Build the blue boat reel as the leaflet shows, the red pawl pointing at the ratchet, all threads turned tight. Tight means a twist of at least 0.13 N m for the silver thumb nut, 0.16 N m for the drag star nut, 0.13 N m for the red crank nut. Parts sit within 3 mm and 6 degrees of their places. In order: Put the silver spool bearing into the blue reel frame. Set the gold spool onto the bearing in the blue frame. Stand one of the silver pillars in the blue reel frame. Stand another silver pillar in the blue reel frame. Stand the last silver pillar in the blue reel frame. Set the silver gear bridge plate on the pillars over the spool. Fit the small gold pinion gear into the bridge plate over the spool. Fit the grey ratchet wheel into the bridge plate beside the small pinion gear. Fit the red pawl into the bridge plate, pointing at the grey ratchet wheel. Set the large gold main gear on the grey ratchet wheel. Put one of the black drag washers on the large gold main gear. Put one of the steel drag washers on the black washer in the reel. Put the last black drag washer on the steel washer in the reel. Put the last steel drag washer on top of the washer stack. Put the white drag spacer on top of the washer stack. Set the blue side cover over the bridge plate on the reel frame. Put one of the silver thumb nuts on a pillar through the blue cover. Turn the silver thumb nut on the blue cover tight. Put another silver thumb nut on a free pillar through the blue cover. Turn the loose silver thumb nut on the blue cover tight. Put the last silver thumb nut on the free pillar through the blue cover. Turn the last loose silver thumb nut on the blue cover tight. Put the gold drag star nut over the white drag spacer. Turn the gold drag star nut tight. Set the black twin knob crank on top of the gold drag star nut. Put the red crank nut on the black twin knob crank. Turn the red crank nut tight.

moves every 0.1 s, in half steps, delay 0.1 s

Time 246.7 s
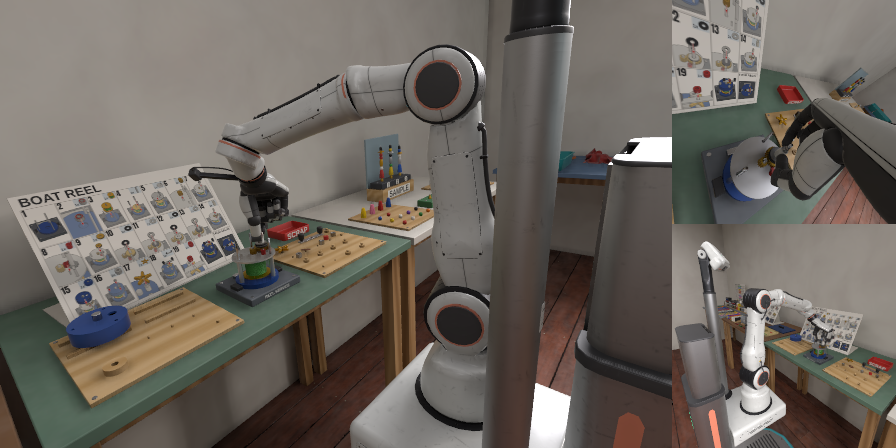C517 R449577474499600505503495600008t525546654i525587657m509563590r486560580l469558573e543495391

Rm500500509r500498509l500500506
R502490499m499500508l501500503
R502476499m499499507r500499507l501500502
R502462499r500500503l500500502
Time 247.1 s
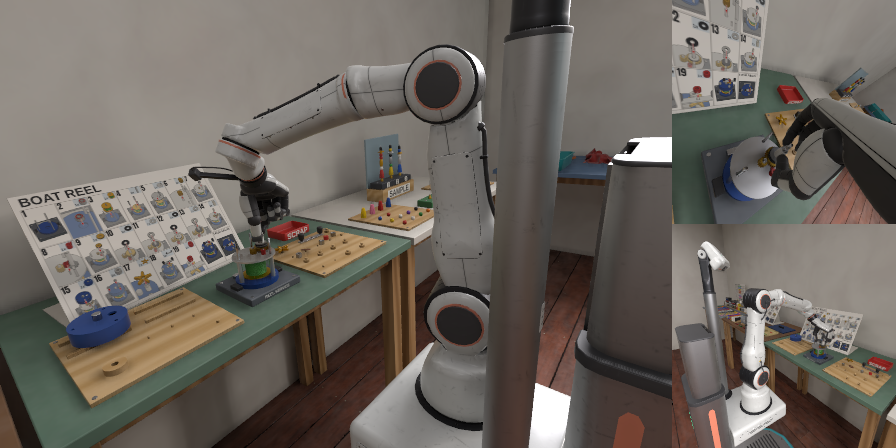C517 R449576474499600505503495600008t524546654i525588657m509562602r486557590l469557580e543495390

R502452499i500499499m500500502r500500503l500500502
R495456497500498500500t500498500i499502499l500500502
R484472490499494498500
R465488475498488494500i500501500l501499502
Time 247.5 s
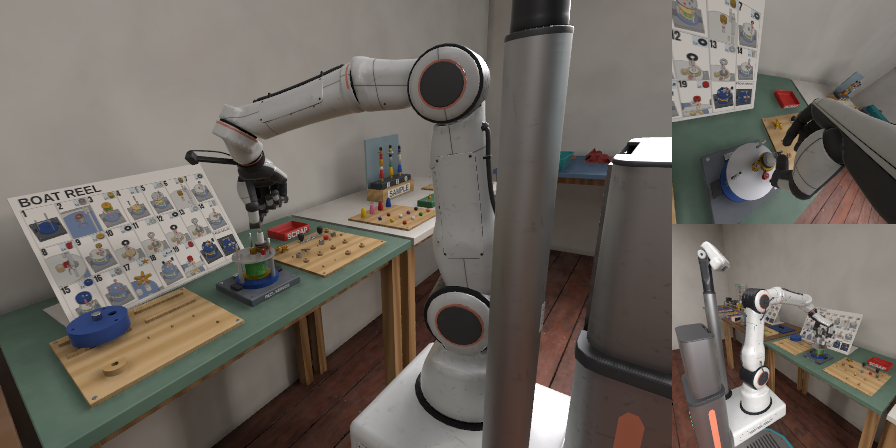C517 R448567474499600505502495600009t524545654i525589656m509562605r486557593l469556583e544495390

R439498458500482492500
R421504447500478492500
R416510442500474492500
R415514440502474491500
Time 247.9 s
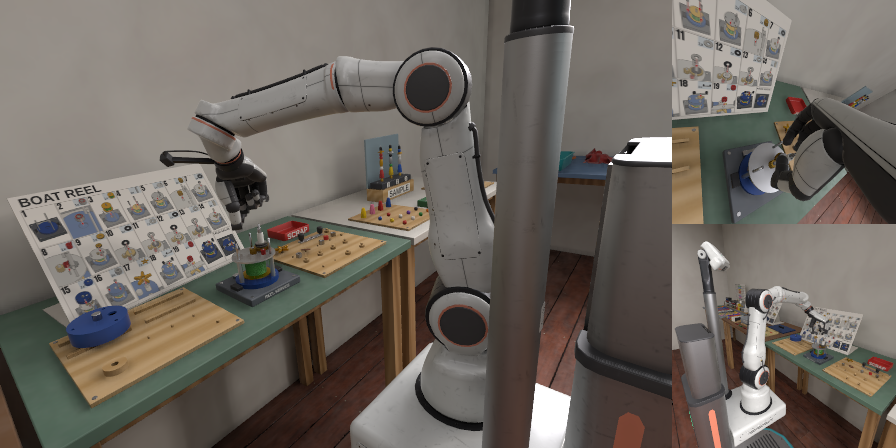C517 R434567464505600505487496599010t524544654i525589657m509562605r486557594l470555584e535496392

R413518439502474491500
R413520439502472491500
R415520440500474494500
R417520439500474494500
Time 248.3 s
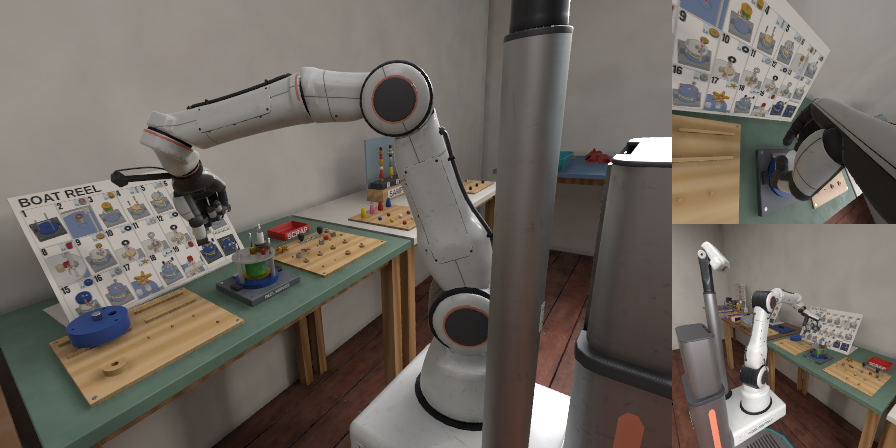C517 R415571451512599508467496594010t524544654i525589657m509562605r486557594l470555584e521500393

R415522440502474493500
R414524438505474494500
R415526440505474494500
R418528441503474495500
